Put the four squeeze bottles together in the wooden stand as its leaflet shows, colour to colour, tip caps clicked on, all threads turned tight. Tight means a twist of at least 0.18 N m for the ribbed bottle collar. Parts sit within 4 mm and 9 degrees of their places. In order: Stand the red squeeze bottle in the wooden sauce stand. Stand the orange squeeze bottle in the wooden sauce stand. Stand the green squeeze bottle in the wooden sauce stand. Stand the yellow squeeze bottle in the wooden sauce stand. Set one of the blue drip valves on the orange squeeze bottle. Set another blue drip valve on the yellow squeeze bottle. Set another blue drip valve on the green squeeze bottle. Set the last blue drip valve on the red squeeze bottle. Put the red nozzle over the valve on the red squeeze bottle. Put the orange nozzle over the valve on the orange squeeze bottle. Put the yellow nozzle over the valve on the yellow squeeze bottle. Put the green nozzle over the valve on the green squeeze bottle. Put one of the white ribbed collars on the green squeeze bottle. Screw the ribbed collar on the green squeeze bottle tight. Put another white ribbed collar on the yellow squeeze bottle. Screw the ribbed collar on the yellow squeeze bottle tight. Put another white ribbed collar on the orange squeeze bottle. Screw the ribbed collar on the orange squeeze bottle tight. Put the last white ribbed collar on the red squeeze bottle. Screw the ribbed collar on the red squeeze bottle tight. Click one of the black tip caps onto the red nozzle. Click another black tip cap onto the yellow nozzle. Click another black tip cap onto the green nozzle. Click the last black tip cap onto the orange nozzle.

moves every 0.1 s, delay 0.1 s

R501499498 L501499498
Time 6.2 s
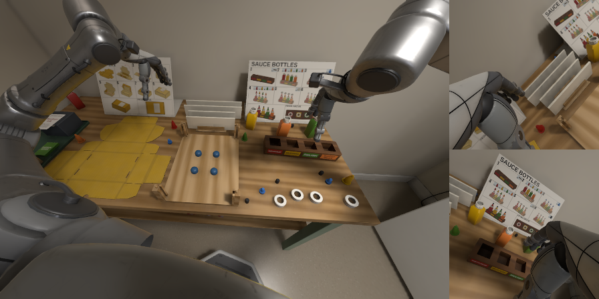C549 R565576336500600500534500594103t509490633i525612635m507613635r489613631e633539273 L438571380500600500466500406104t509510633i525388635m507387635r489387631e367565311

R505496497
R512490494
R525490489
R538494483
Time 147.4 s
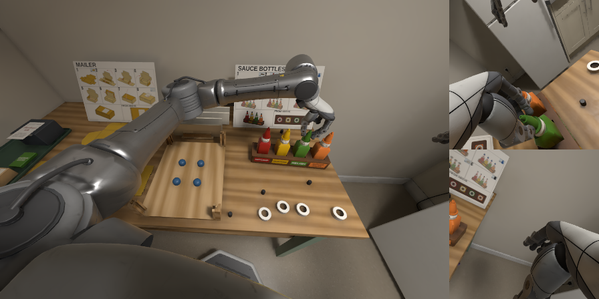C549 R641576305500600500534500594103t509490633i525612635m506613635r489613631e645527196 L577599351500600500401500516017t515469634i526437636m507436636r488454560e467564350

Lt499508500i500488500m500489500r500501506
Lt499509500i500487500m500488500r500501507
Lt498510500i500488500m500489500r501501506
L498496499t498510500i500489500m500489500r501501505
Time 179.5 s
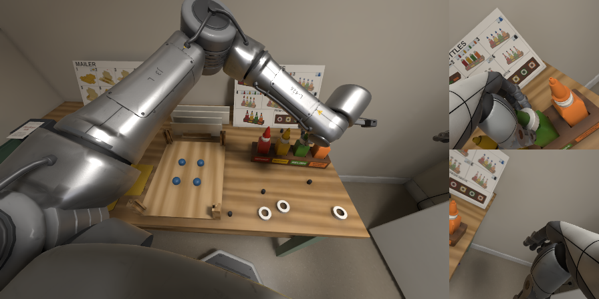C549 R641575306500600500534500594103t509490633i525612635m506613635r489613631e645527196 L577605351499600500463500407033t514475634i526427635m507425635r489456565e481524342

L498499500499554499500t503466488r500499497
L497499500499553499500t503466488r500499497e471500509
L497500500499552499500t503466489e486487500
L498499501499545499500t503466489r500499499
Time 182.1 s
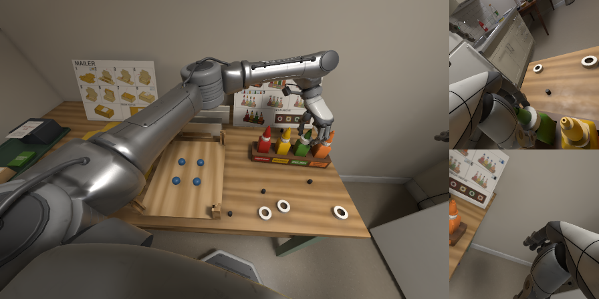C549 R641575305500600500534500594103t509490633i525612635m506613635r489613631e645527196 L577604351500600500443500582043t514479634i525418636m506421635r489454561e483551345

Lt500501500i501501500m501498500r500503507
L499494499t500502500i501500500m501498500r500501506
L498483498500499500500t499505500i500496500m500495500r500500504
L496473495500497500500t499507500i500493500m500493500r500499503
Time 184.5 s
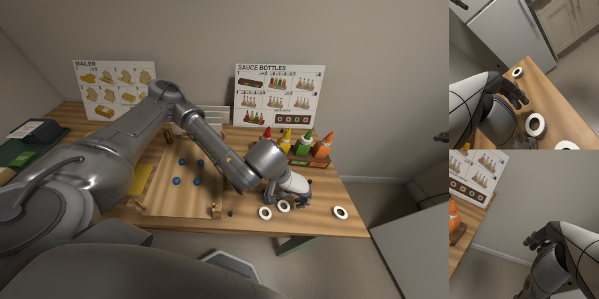C549 R641575306500600500534500594103t509490633i525612635m506613635r489613631e645527196 L549627297500600500400500506059t512487634i526411636m507411636r489457571e452567352

L499499500
hold
hold
L498506499t500498500m500501500
L498513499t501495500i500504500m500505500
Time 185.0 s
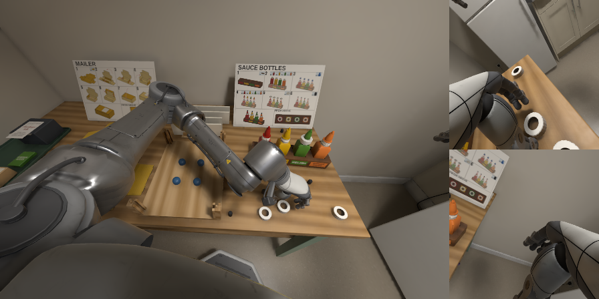C549 R641575306500600500534500594103t509490633i525612635m506613635r489613631e645527196 L549628297500600500400500506058t513486634i526411636m507412636r489457571e452568352

L498515499t501495500
L499511500t501495500i500505500m500505500
L499506500t501496500i500506500m500505500
Lt501496500i500506500m500505500
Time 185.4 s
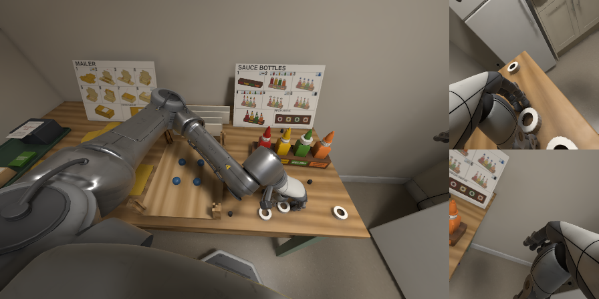C549 R641575306500600500534500594103t509490633i525612635m506613635r489613631e645527196 L549633297500600500400500506047t513481634i526417636m507418636r489457571e452573351

Lt501497500i500507500m500505500
Lt501496500i500507500m500505500
L499499499i500507500m500505500
Lt500500501m500505500
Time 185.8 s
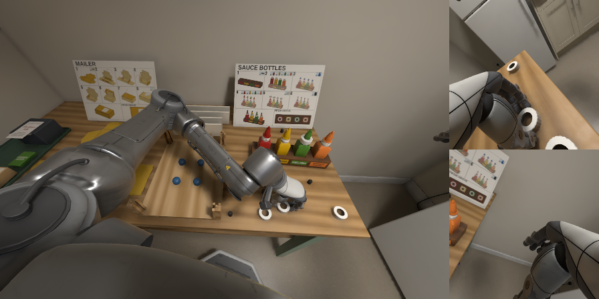C549 R641575306500600500534500594103t509490633i525612635m506613635r489613631e645527196 L549633297500600500400500506037t514478634i526425636m507424636r489457571e452573351

Lt500501500i500502499m500505500
Lm500506500
Lt501495499i500504499m500501499
Lt501487498i499507499m500503498r500500499
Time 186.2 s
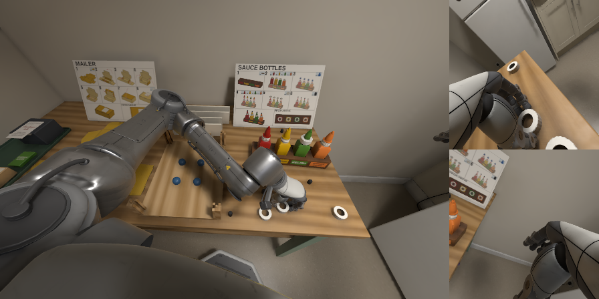C549 R641575306500600500534500594103t509490633i525612635m506613635r489613631e645527196 L549633297500600500400500506036t514479634i526427635m507428636r489457571e452573351

Lt502480496i499509498m500505497r500500497
Lt502477495i498511497m500509497
Lt502479495r500500497
Lt502479496i498512497r500500497
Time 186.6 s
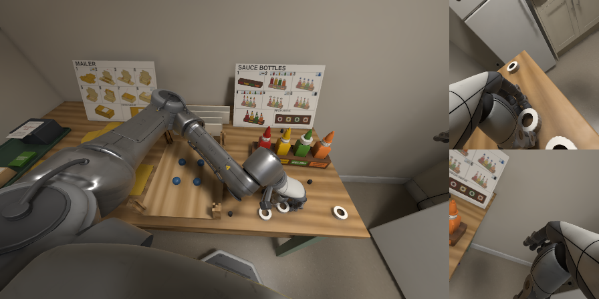C549 R641575306500600500534500594103t509490633i525612635m506613635r489613631e645527196 L549633297500600500400500506033t514477634i526427636m507428635r489457568e452573351

Lt502479496r500500497
Lt502479496r500500497
Lt502479495r500499497
L499497499t502479495r500499497
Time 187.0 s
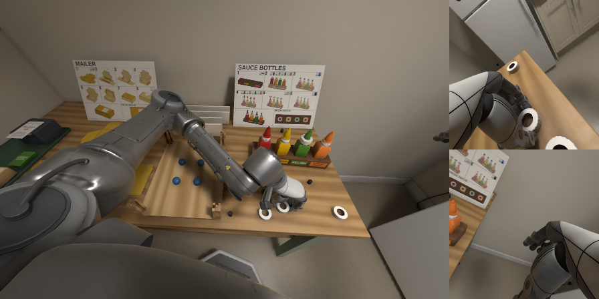C549 R641575306500600500534500594103t509490633i525612635m506613635r489613631e645527196 L549633297500600500400500506033t514477634i526427636m507428635r489456564e452573351

L499486500500499500500t502479495r500499497
L499474502500496500500t502480495r500499498e502478504
L500467505500490500500t502480495e504474504
L500466509500484500500t501480495r500498499
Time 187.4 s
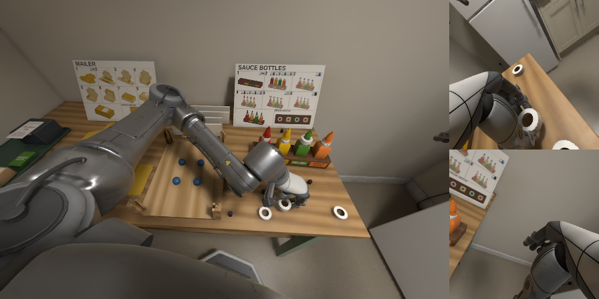C549 R641575306500600500534500594103t509490633i525612635m506613635r489613631e645527196 L549624298500600500400500500033t514477634i526427636m507428635r489455561e452566352

L501468513500481500500t501480495
L501472516500481500500t501480496
L502476517501481500500t501480496
L502479517501481500500t501480496
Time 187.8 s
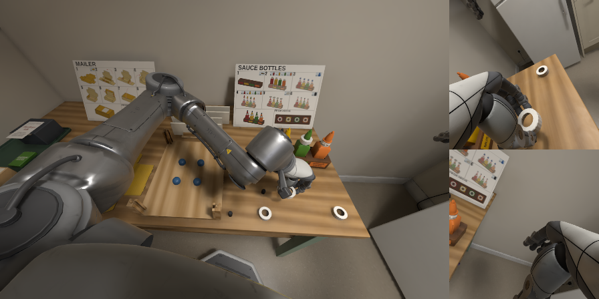C549 R641576306500600500534500594103t509490633i525612635m506613635r489613631e645527196 L550613305500600499404500472033t514477634i526427636m507428635r489453560e454559352

L503481518501481500500t501479495
L502483519500481500500t501479495
L502484519500481500500t501479495
L502485519501480500500t501479495e511486500
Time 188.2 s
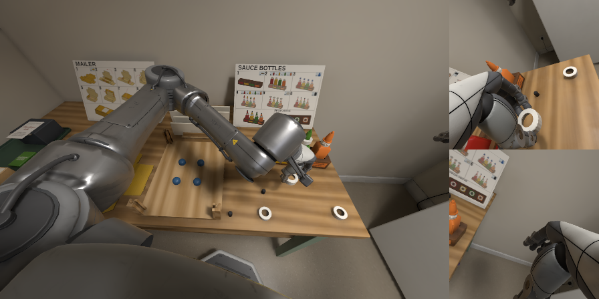C549 R641576306500600500534500594103t509490633i525612635m506613635r489613631e645527196 L551605312500600499415500447033t514477634i526427636m507428635r489453560e456555352

L502486519501480501500t501479495
L503486519501481501500t501479495
L502486520501481500500t501479495
L502487520501481500500t501479495m499508497
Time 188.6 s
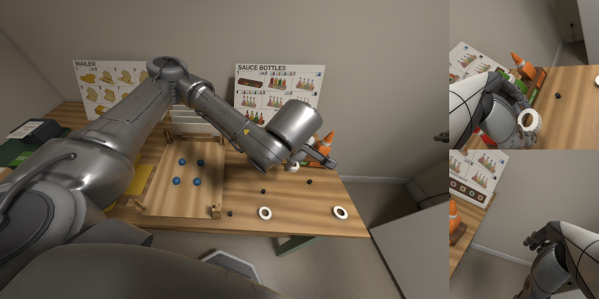C549 R641575306500600500534500594103t509490633i525612635m506613635r489613631e645527196 L553599322500600500436500423033t514477634i526427636m507428635r489453560e460549352

L502487520500481500500t501479495
L502487519500481500500t501480495
L502487520501481500500t501480495
L502487520501481500500t501480495e513486496
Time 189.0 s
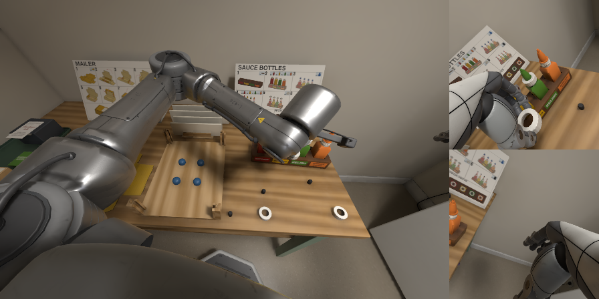C549 R641575306500600500534500594103t509490633i525612635m506613635r489613631e645527196 L554595330500600499457499410033t514477634i526427636m506428635r489453560e464546351

L503487521501481500500t501480496e512473495
L503486521501481500500t501480496e512470494
L502485522500481500500t501480496e511466492
L502485523500481500500t501480496e510469492
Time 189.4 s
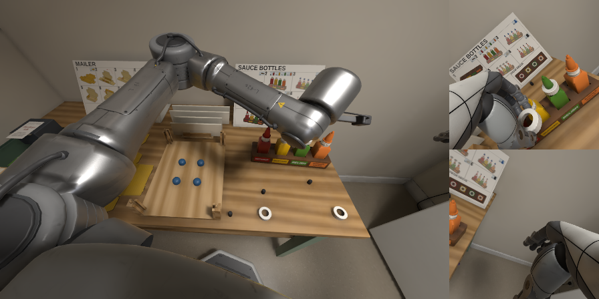C549 R641576306500600500534500594103t509490633i525612635m506613635r489613631e645527196 L556590339500600499483499401033t514477634i526427636m506429635r489453560e468534349

L502483526501481500500t501479496e512469490
L503483526501481500500t501479495e513475490
L503487525501483500500t501480495e513485492
L503494522500486500500t501480495e512489493
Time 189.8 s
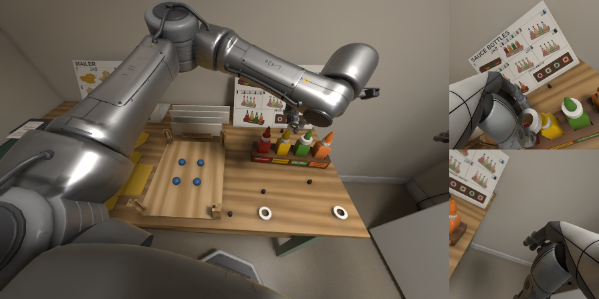C549 R641575306500600500534500594103t509490633i525612635m506613635r489613631e645527196 L557584350500600500510500401033t514477634i526427636m506428635r489453560e473524345

L501506515500491500500t501480495e510491494
L499515508501495500500t500480496e509499497
L498518502501498500500t500480496m500507498
L498517500t500480496
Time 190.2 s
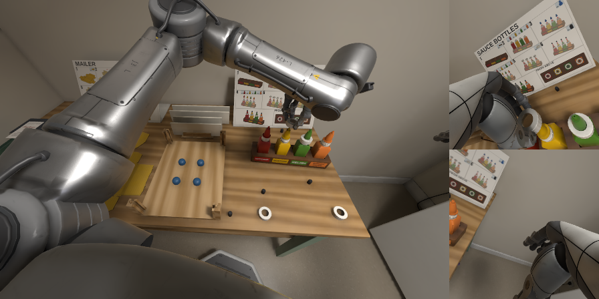C549 R641575306500600500534500594103t509490633i525612635m506613635r489613631e645527196 L558589354499600500519500402033t514477634i526427636m506428635r489453560e475523344

L499517499t500480495
L499517499t500480495
L499515499t500480495
L499512499t500480495i498513496
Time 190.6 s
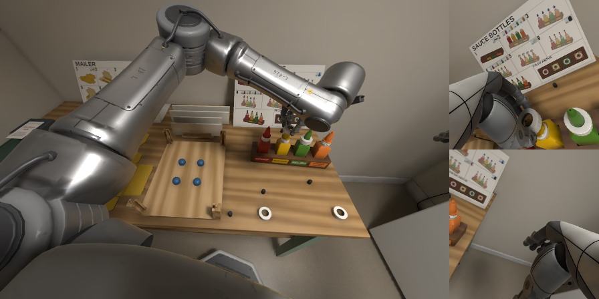C549 R641576306500600500534500594103t509490633i525612635m506613635r489613631e645527196 L558596354500600500519500402033t514477634i526427636m506428635r489453560e476527345

L498507499t500480495
Lt500480495
Lt500480495
Lt500480496
Lt500480496
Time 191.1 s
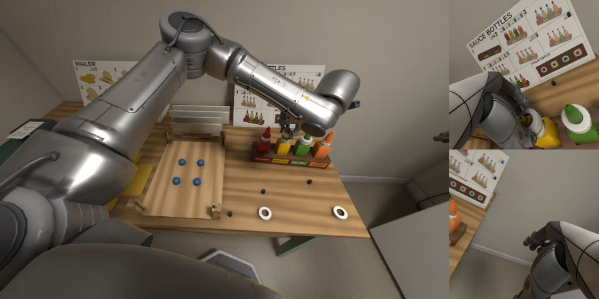C549 R641575306500600500534500594103t509490633i525612635m506613635r489613631e645527196 L558598354500600500519500402033t514478634i526428635m506429635r489453560e476529345

L498501499t500479496
L498504499t500479496
L497505499t500479495
L497505499t500479495
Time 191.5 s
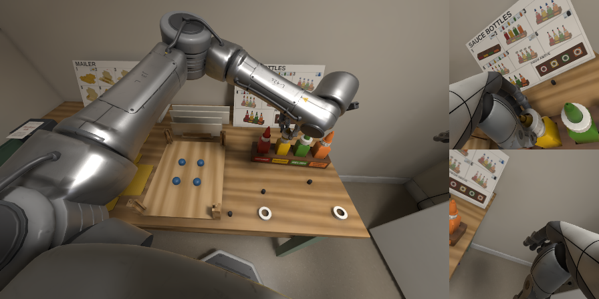C549 R641575306500600500534500594103t509490633i525612635m506613635r489613631e645527196 L558599354500600500519500402033t514478634i526428635m506429635r489453560e476530345

L498505499t500479495
L498505499t500479495
L498505499t499479495
L499505499t499479495
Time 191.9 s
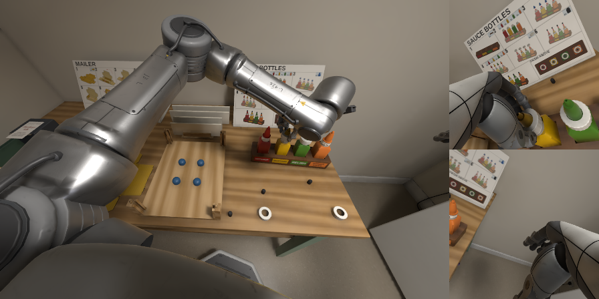C549 R641575306500600500534500594103t509490633i525612635m506613635r489613631e645527196 L557602354500600500519500402033t514478634i526428635m506429635r489453560e476531346

L499504499t499479495
L499502499t499479495
Lt499479495
Lt499479495
Lt499479495
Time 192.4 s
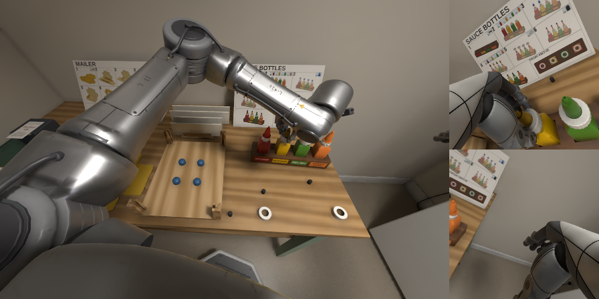C549 R641575306500600500534500594103t509490633i525612635m506613635r489613631e645527196 L557603354500600500519500402033t514478634i526428635m506429635r489453560e477532346

L499500500500505500500t499478495m500507497
L499500500500519500500t499478495e486498504
L499500500500534499500t499478495
L499501500500547499500t499478495e460500510
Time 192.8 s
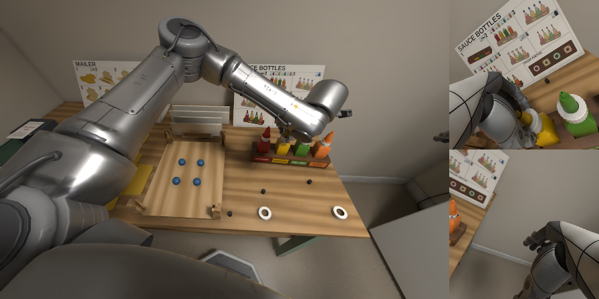C549 R641576306500600500534500594103t509490633i525612635m506613635r489613631e645527196 L558603354500600500486500401033t514478634i526428635m506429635r489453560e470531348

L499501500500554499500t499478495
L500501499499556500500t499478495
L500501499499556499500t499478495e460503505
L500501499499556499500t499478495
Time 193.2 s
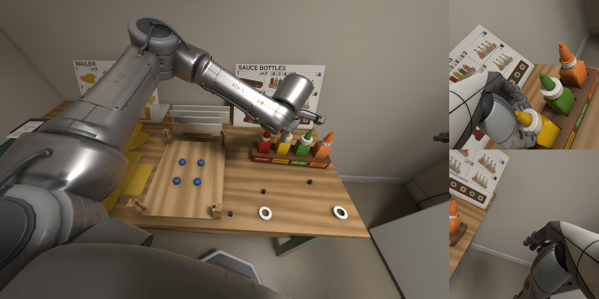C549 R641575306500600500534500594103t509490633i525612635m506613635r489613631e646527196 L559603354498600500426499433033t514478634i526428635m506429635r489453560e454531351

L499501498499554499500t499478495
L499501499499546498500t499478495e496480495
L499500499499539498500t499478495m500507498
L499500500500536499500t498478495
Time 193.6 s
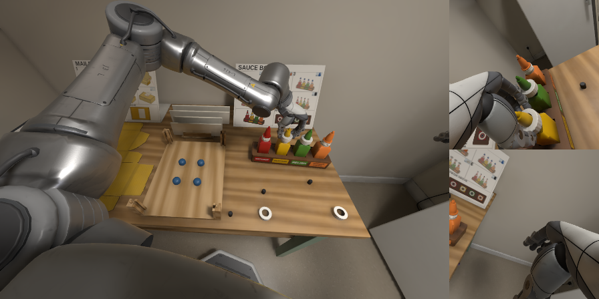C549 R641575306500600500534500594103t509490633i525612635m506613635r489613631e645527196 L559603354499600500400499500033t514478634i526428635m506429635r489453560e450524349

L500500500500537500500t498478495
L499501499499539500500t498478495e511537508
L499501498499543500500t498478495
L499501498499549500500t498478495
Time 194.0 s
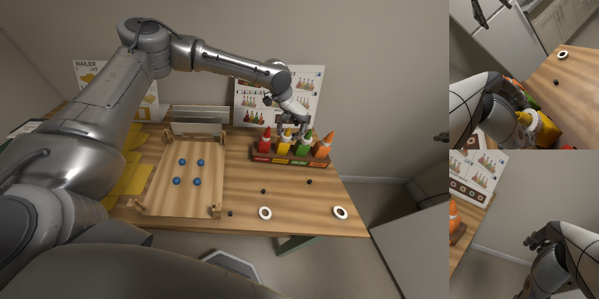C549 R641576306500600500534500594103t509490633i525612635m506613635r489613631e646527196 L559603354500600501417499555033t514477634i526428635m507429635r489453560e454536351

L499501497499554500500t498478495e547535497
L498501497499556500500t498478495
L498501498500553501500t498478495
L498500498500547501500t498478495e557508483
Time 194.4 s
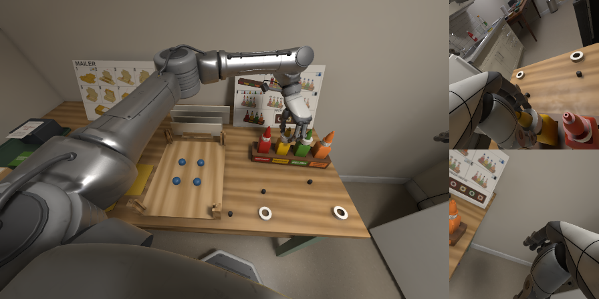C549 R641575305500600500534500594103t509490633i525612635m506613635r489613631e645527196 L559603353501600500470500595033t514477634i526428635m507429635r489453560e473547349

L498500498500539501500t498478495
L498500498500529501500t498478495
L498500499500519501500t498478495
L498500499501509501500t498478495
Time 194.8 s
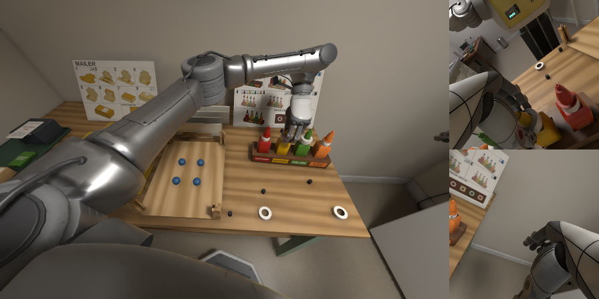C549 R641575306500600500534500594103t509490633i525612635m506613635r489613631e645527196 L558603353501600499513501599033t514477634i526428635m507429635r489453560e486547344

Lt498478495
Lt498478495
Lt498478495
Lt498488498i499507499m500504499
L499500500500498500500t500499500i500501500m500501500
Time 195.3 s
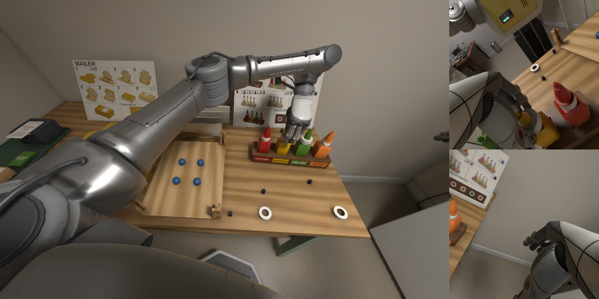C549 R641575306500600500534500594103t509490633i525612635m506613635r489613631e645527196 L558603353500600500515500599033t514478634i526427635m507428635r489453560e487547343

Lt500501500i500499500m500499500
L498501500500498500500
L498501499500492500500t500501500i500499500m500499500
L499500499500478500500m500499500e482498508
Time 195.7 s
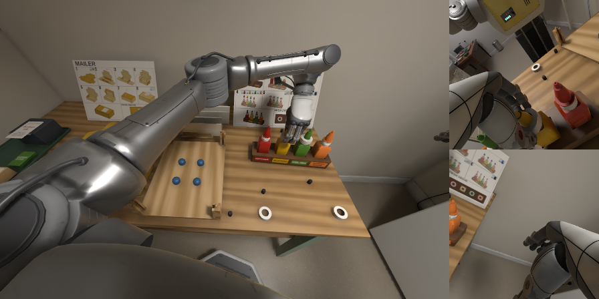C549 R641575306500600500534500594103t509490633i525612635m506613635r489613631e645527196 L558603353500600500509500600037t514480635i526426636m507427636r489453560e485548344

L499499500500464500500t499504500i500496500m500495500
L498498501500453499500t500503500i499493500m500492500r500502505e454494517
L497498501500447499500t500501500i499493500m500494500
L497498501500445499500t500498500i500497500r500501506e446484511
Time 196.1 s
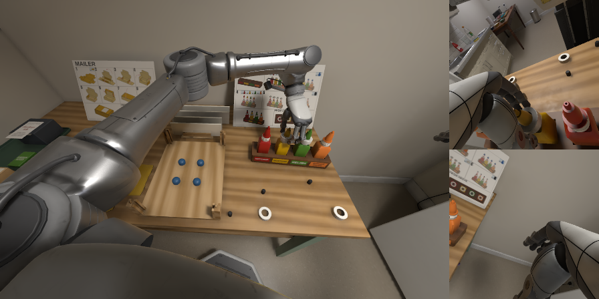C549 R641575305500600500534500594103t509490633i525612635m506613635r489613631e645527195 L559604353498600501450499586047t513482635i525419636m507420636r489455564e467544350

L498498500500446498500t501497500r500501506
L499498500501449498500i500501500r500501505e462463499
L498498499501453498500
L498498499500460498500r500501502e494447488
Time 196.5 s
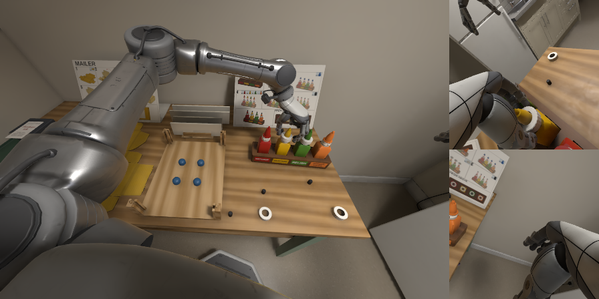C549 R641575305500600500534500594103t509490633i525612635m506613635r489613631e645527195 L559604354498600501405498530044t514480634i525419636m507419636r489456570e453530350

L498498498500466498500
L498498499500469499500e503470490
L497500497500466499500e492511504
L497500498501459499500e489535512
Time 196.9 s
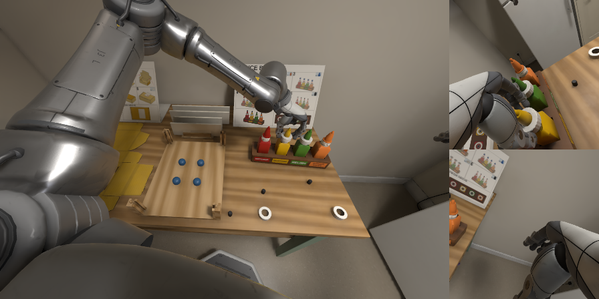C549 R641575306500600500534500594103t509490633i525612635m506613635r489613631e645527196 L558604353498600499403498475044t514479634i525419636m507419636r489457571e451519348

L498499500501452498500
L499498500501447499500
L500498498501445500500e535505498
L501498498502445500500e546496493
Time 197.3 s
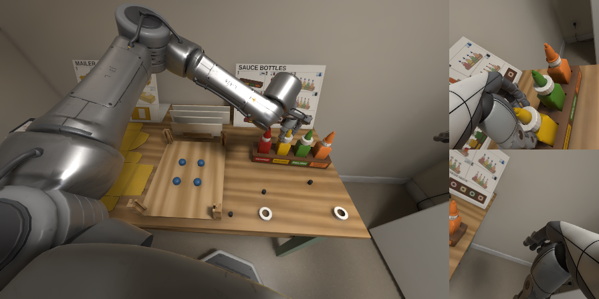C549 R641575305500600500534500594103t509490633i525612635m506613635r489613631e646527195 L558604353500600498439499421044t514479634i525419636m507419636r489457572e457527349

L500498498502448501500
L499499499501454501500
L498499499501461501500e539500489
L498499499501471502500
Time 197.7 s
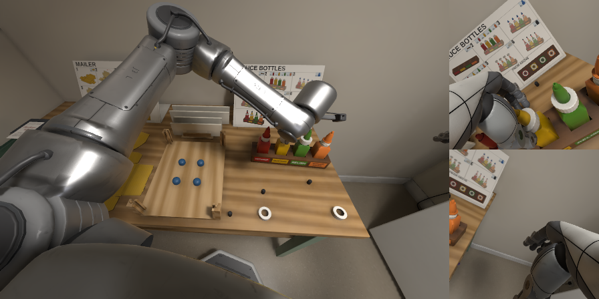C549 R641576306500600500534500594103t509490633i525612635m506613635r489613631e645527196 L558604353502600499502499400044t514479634i525419636m507419636r489457572e473526346

L498499498501481502500
L499499498500491501500
hold
hold
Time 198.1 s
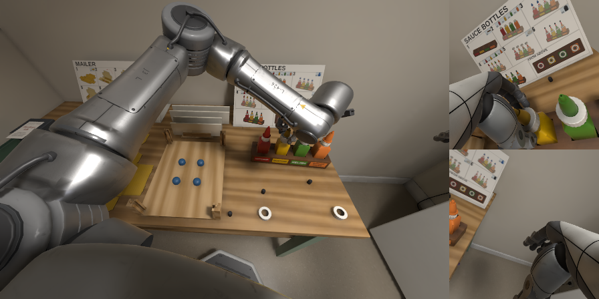C549 R641575306500600500534500594103t509490633i525612635m506613635r489613631e645527196 L558604353501600500519499402044t514479634i525419636m507419636r489457572e478526344

L498499499501502501500t500498500i500502500m500502500
L499499499501503501500t501495500i500505500m500505500
L499499499500502500500t501494500i500506500m500506500
Lt501494500i500506500m500506500
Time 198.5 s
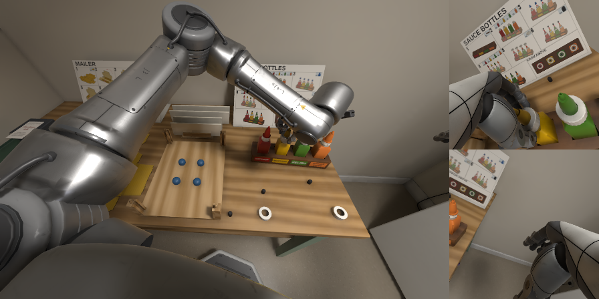C549 R641575306500600500534500594103t509490633i525612635m506613635r489613631e645527196 L558604353500600500516500401037t514476635i525423636m507423636r489457572e478526344

Lt500498499i500502499m500502499
L499499499500503500500t501491498i500504499m500504498r500499499
L499499499500516500500t502483496i499507498m500507497r500500497
L498499500500530500500t502478495i499510498m500510497r500500497e474499508
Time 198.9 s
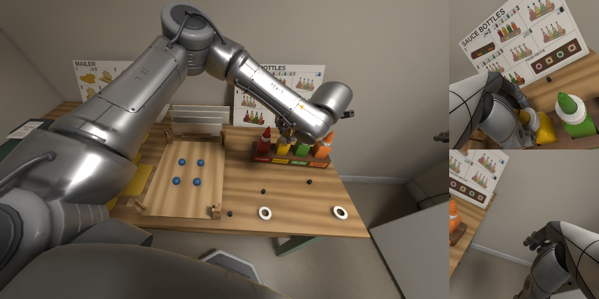C549 R641576306500600500534500594103t509490633i525612635m506613635r489613631e645527196 L558604353499600500502500400035t514475634i526424635m507424635r489457570e476526345

L497499500500543499500t502479495r500500497
L497499500500551499500t502479495i499510498m500510497r500500497e455502511
L498499500499555499500t502480495r500500497
L498499500499556499500t502479495r500500497
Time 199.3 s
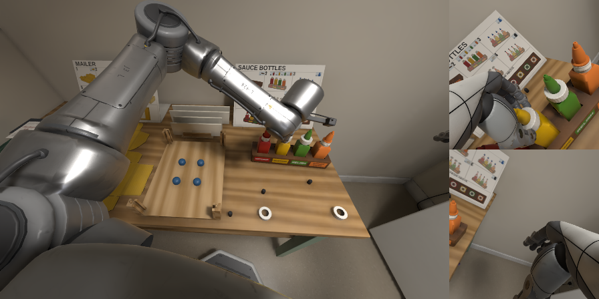C549 R641575306500600500534500594103t509490633i525612635m506613635r489613631e645527196 L558604353499600500435499424034t514475634i526425635m507424635r489457566e459526349

L498499500499555499500t502479495r500499497e466499503
L498500500499554499500t502479495r500499497e482484497
L498499500499546499500t502479495r500499497e499473492
L498499501499537498500t502480495
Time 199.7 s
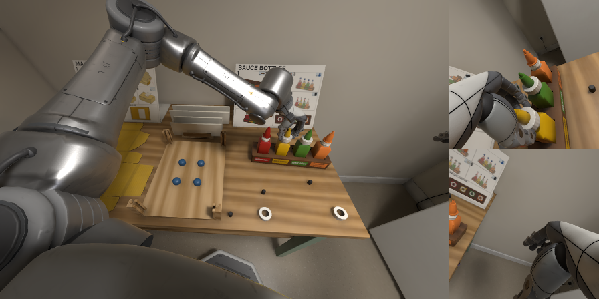C549 R641576305500600500534500594103t509490633i525612635m506613635r489613631e645527195 L558604353498600500402498479034t514474634i526425635m507424635r489456562e451521348

L499499502500532499500t502480495r500499498e506499499
L500499501500533499500t502480495e498537511
L499499500499538500500t502480495r500498499e498562516
L498499500499542500500t502479495
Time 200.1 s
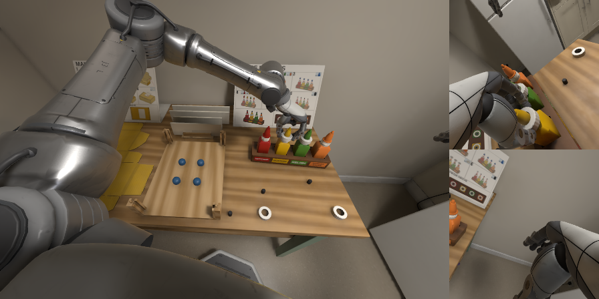C549 R641575306500600500534500594103t509490633i525612635m506613635r489613631e645527196 L558604354500600501406499534034t514474634i526425635m507424635r489454560e451531351

L498499499499547500500t502480495
L499499498499552500500t502480495
L500500498499555501500t502480495e557527493
L500499499500555501500t502480495
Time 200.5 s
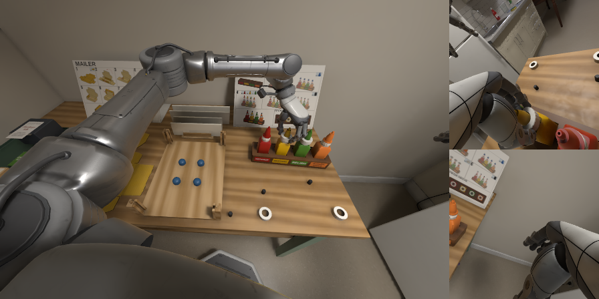C549 R641576305500600500534500594103t509490633i525612635m506613635r489613631e645527195 L558604353500600501445500584034t514474634i526425635m507424635r489453560e464546351

L499499499500550501500t502480495e561504483
L499499499500543501500t502480495
L499499499500533501500t502480495
L498499499500524501500t502480495e534499486
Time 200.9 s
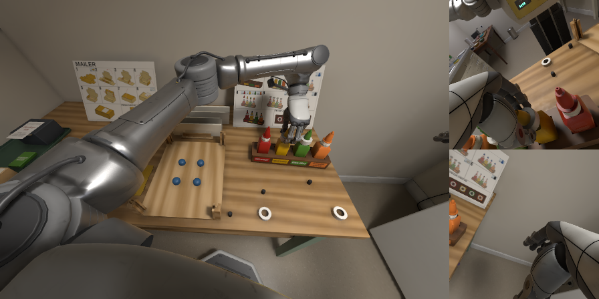C549 R641576305500600500534500594103t509490633i525612635m506613635r489613631e645527196 L558604354501600499508501600034t514474634i526425635m507424635r489453560e483548345

L498499499500513501500t502480495
L498499499501505501500t502480495
Lt502480495
Lt502480495
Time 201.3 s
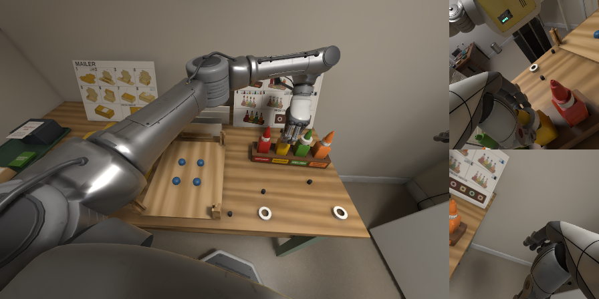C549 R641575305500600500534500594103t509490633i525612635m506613635r489613631e645527196 L558604354500600500516500599034t514474634i526425636m507424635r489453560e487547343

Lt502480495
Lt501484496i498508498m500508498
L499499499500499500500t500494499i499503499m500503499
L499499499500497500500t500501500i500499500m500499500
hold
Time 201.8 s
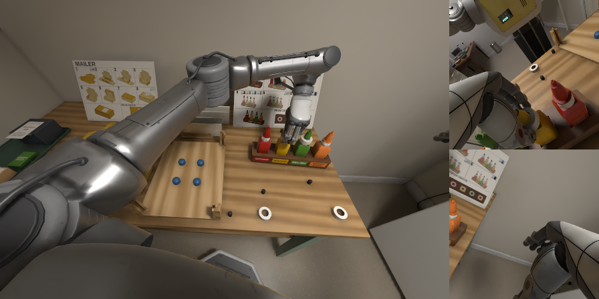C549 R641575305500600500534500594103t509490633i525612635m506613635r489613631e645527196 L558604353500600500514500599036t514475634i526424635m507423636r489453560e487547343

L498499499500497500500i500499500
L498499499500486500500t500501500m500499500
L498499499501471499500t500502500i500498500m500498500
L497499500501458499500t499504500i500496500m500496500e456495517
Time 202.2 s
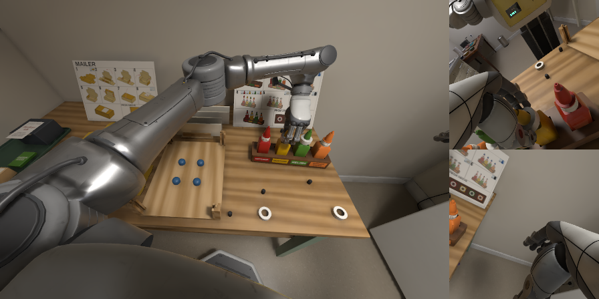C549 R641576305500600500534500594103t509490633i525612635m506613635r489613631e645527196 L558604353499600501493499600039t514477634i526422636m507421636r489453560e480547346

L497499500500449499500i500496500m500497500
L498498500499445499500m500499500
L498498499499445498500i500499500e448480508
L498498499500447498500i500501500r500502505
